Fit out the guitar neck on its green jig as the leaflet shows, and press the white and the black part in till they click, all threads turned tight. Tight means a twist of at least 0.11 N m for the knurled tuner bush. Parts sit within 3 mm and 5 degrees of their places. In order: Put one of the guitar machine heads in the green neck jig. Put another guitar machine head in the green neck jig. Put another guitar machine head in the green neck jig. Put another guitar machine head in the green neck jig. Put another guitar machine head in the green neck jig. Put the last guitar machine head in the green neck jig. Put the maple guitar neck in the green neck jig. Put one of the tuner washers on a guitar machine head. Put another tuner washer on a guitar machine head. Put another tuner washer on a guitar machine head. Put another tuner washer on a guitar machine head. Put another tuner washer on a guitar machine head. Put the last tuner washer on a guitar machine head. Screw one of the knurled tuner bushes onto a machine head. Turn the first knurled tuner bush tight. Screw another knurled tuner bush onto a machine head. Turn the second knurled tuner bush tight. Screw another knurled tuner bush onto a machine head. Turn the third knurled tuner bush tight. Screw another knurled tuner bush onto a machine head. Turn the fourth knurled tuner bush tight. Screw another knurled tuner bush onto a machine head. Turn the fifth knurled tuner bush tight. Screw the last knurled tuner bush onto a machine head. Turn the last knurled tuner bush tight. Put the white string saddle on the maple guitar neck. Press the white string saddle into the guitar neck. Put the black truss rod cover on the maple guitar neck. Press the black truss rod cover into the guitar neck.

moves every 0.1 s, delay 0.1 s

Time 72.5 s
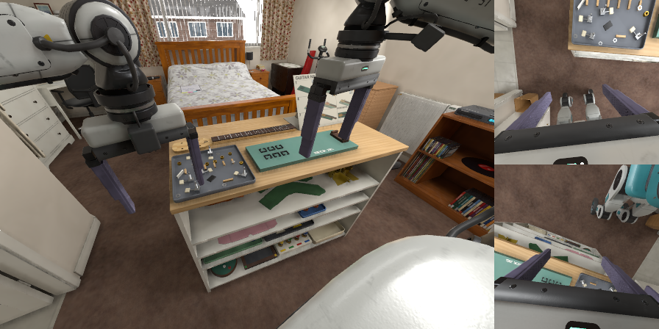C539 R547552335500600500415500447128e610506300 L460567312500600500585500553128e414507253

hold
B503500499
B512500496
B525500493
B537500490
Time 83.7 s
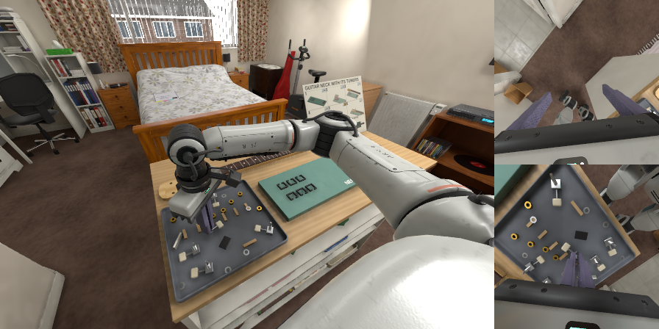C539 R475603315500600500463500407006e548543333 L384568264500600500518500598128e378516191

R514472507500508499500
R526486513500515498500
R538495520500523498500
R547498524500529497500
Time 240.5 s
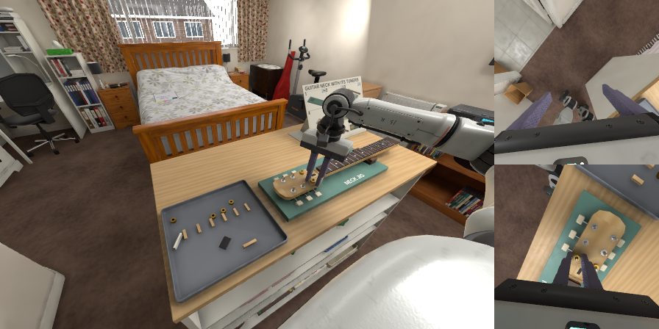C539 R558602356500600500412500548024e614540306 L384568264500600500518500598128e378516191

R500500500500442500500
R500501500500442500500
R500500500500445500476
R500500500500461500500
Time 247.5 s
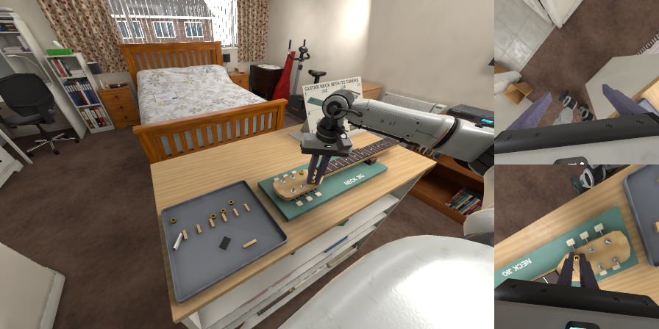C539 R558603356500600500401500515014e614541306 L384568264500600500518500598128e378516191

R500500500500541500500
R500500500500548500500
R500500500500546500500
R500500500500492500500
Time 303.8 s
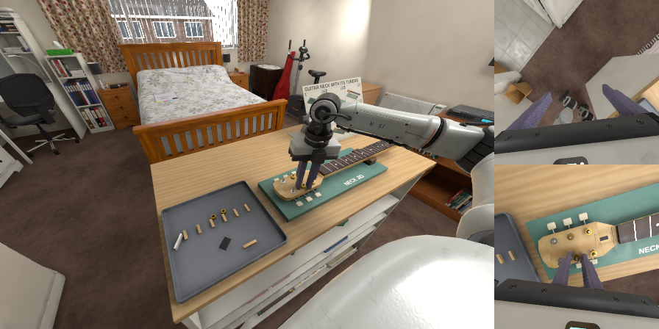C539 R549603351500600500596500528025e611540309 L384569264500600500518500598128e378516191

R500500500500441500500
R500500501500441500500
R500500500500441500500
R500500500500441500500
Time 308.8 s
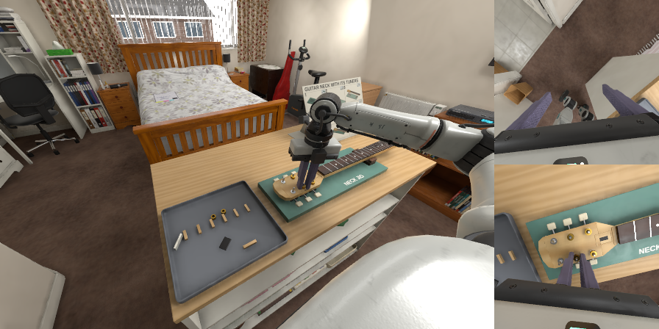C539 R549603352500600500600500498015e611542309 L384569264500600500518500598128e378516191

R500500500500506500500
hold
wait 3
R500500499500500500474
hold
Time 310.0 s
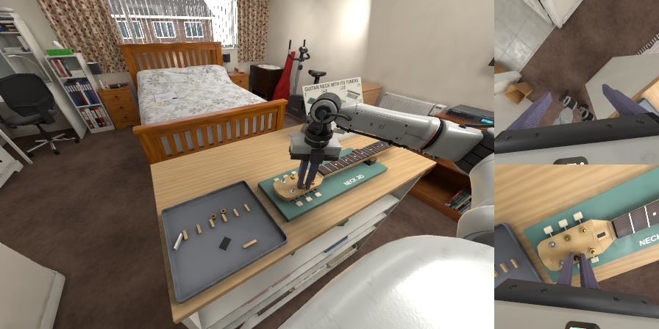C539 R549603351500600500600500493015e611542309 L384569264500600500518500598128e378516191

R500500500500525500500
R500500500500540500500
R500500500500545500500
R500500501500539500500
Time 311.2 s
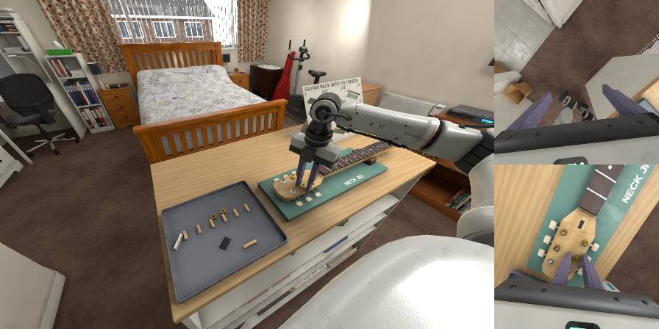C539 R549603352500600500572500431026e611542309 L384569264500600500518500598128e378516191

R500494500
R499486500500499500500e500495502
R494483498500494500500
R488483496500486500500
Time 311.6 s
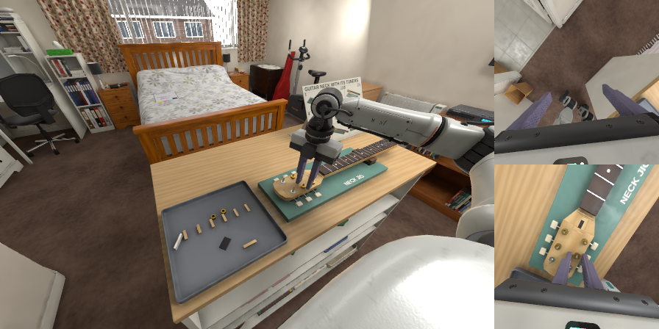C539 R548598351500600500575500433026e610541310 L384569264500600500518500598128e378516191

R475489493500472500500
R463496490500459500500
R456500487500451500500
R454501486500448500500
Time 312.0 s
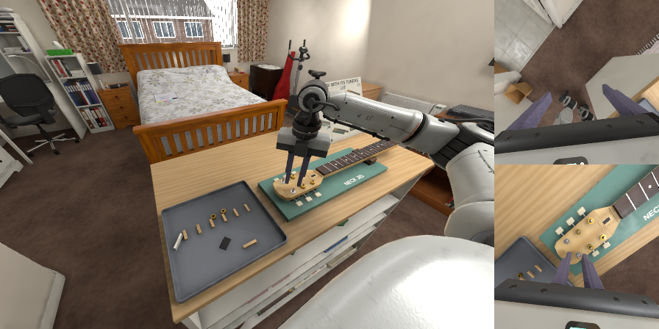C539 R534596347500600500599500484026e601544318 L384569264500600500518500598128e378516191

R454500486500447500500
R454500486500447500500
R454500486500447500500e462503518
R454501486499447500500e460501516
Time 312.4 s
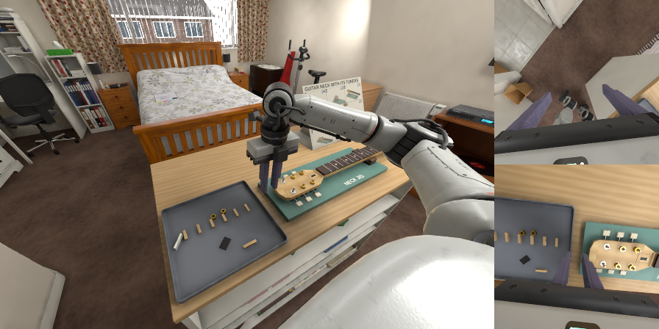C539 R514596341501600500580499560026e585547327 L384569264500600500518500598128e378516191

R453500487499448501500e460495514
R453500487500448501500e461494511
R454502486500447501500e457496509
R455506486500447501500
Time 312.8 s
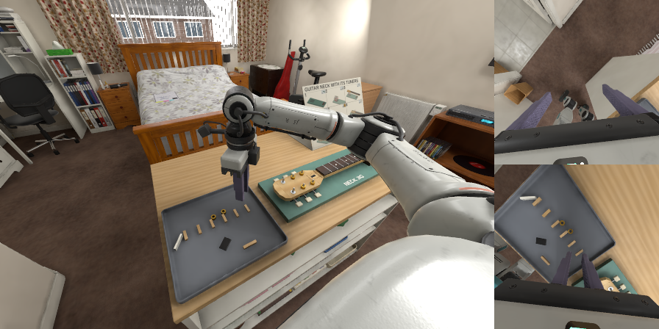C539 R493596335501600500513500599026e566545333 L384569264500600500518500598128e378516191

R459515488500453501500
R465525490500461501500
R479529493500474500500
R491523497500488500500
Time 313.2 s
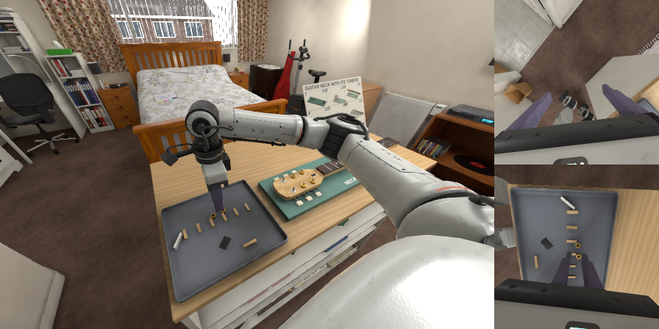C539 R479605331501600500456501590026e552548333 L384568264500600500518500598128e378515191

R497513500500497501500
R500505500
hold
hold
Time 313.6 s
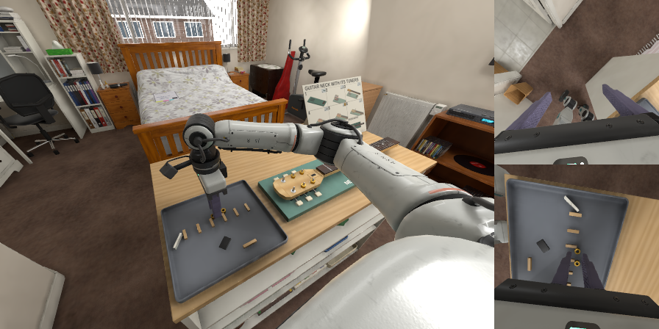C539 R478608331500600500454500589026e552549333 L384568264500600500518500598128e378516191

R500503501
R500507501
R500511501
R500514500
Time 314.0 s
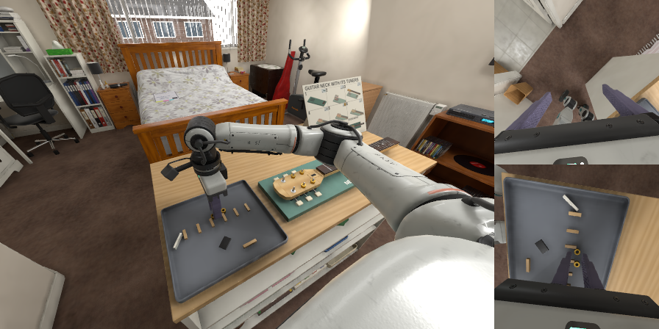C539 R478611331500600500454500589026e552551333 L384568264500600500518500598128e378516191

R499511499
R498505499500501501474
R498501499
R499501500500500500500
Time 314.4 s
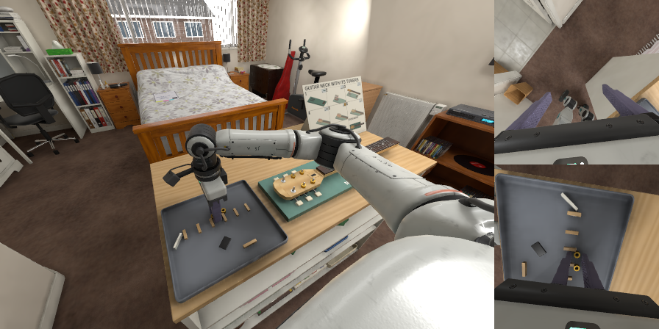C539 R477614331500600500455500589023e552552333 L384568264500600500518500598128e378516191

hold
hold
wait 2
R500493500
R501484500500499500500
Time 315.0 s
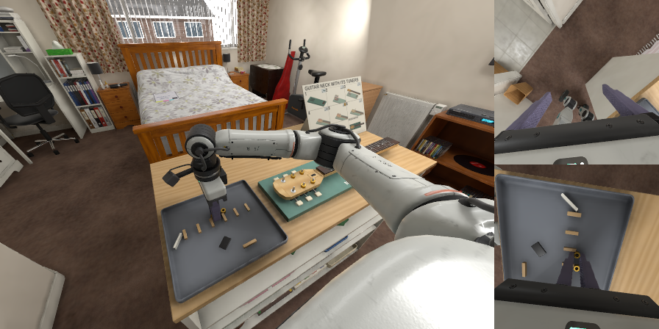C539 R477614331500600500454500589015e552552333 L384568264500600500518500598128e378516191

R508470503500494500500
R518461506500486500500
R532464512500475500500
R545474516500466499500
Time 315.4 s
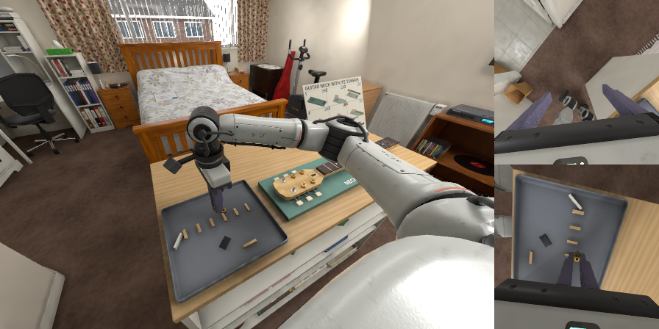C539 R483600333499600500441499581015e559545333 L384568264500600500518500598128e378516191

R551486518500461499500
R552496519500459499500
R552501519500458499500
R552501519500458499500
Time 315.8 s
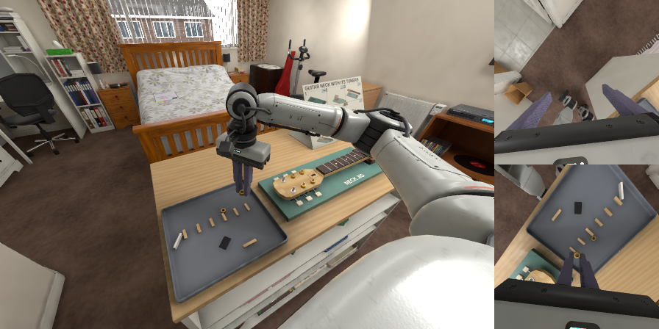C539 R505595341500600500406499535015e580543329 L384568264500600500518500598128e378516191

R553500519500458499500
R553500519500458499500e541492479
R552500519500459499500
R549500518500461499500
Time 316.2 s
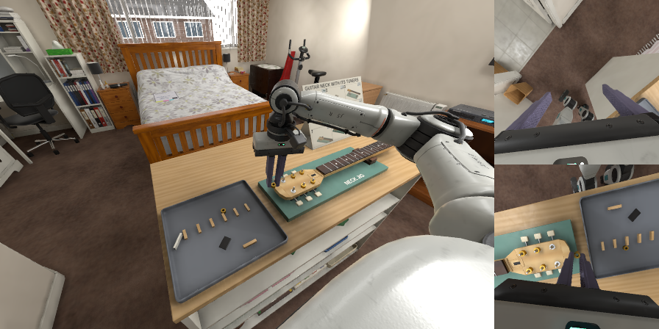C539 R528596349500600500404500473015e599541320 L384569264500600500518500598128e378516191

R539500515500468500500
R528500510500477500500
R515500505500487499500
hold
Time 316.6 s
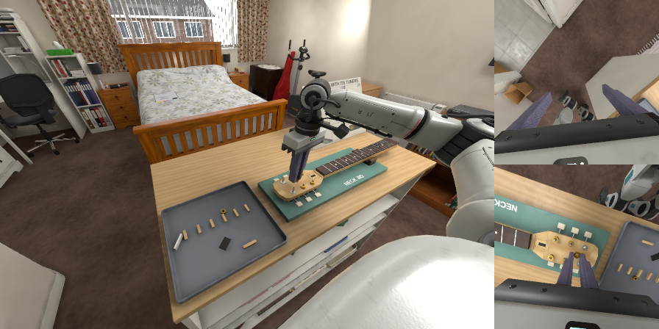C539 R543596354499600500423499436015e606540314 L384569264500600500518500598128e378516191

hold
hold
R500500500
hold
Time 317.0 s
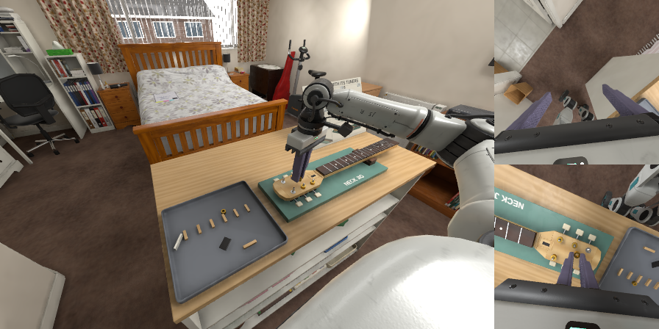C539 R544596354500600500424500435015e606540314 L384569264500600500518500598128e378516191

Re500505500 Le501503501
R497500501500499500500
R493500503500498500500
R487500506500495500500
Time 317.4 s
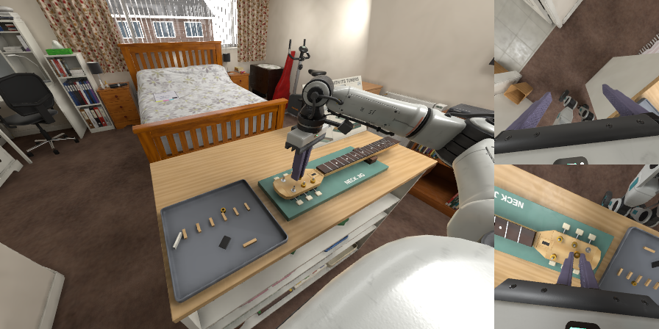C539 R542594355500600500425500433015e605540315 L384567264500600500518500598128e378515191

R482501509500493500500
R480502510501493500500
R481504509501494500500
R487505506501495500500
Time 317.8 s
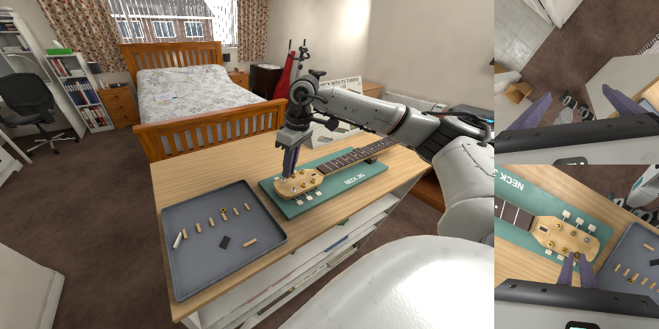C539 R534595359500600500433500426015e598541321 L384567264500600500518500598128e378515191

R493506503
R497508502500499501500
R499510501
R500511500
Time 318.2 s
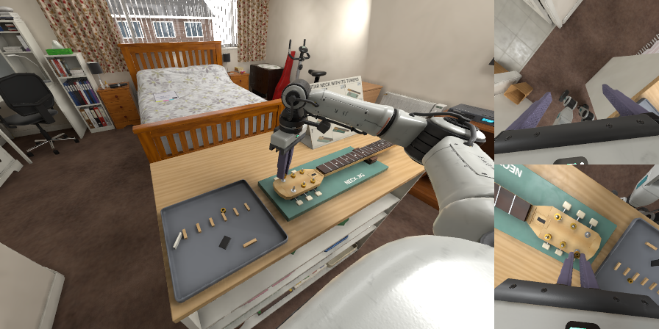C539 R532599360500600500435500424015e596543322 L384567264500600500518500598128e378515191

R500509500
R500505500
hold
hold
R501503501500524500500
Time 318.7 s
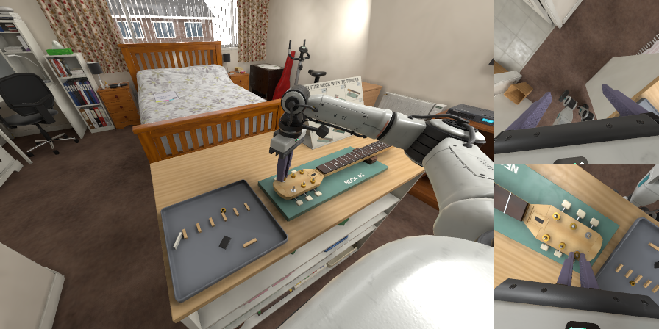C539 R532601360500600500435500424015e596543322 L384567264500600500518500598128e378515191

R503503502500549500500
R503503502500558500500
R504502501500559500500
R504502500500559500500
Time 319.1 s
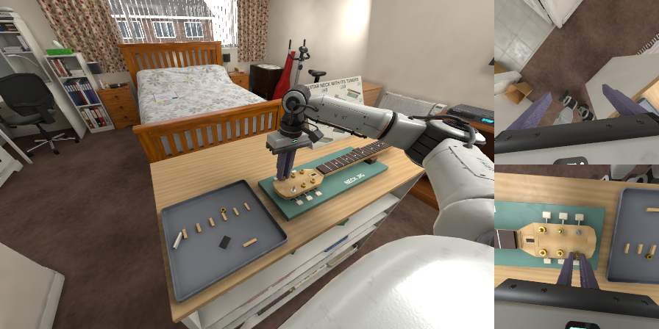C539 R533601360500600500402500482015e597544321 L384567264500600500518500598128e378515191

R504502499500559501500
R504502498500559500500e505497497
R503502498500559500500
R502502497499559500500
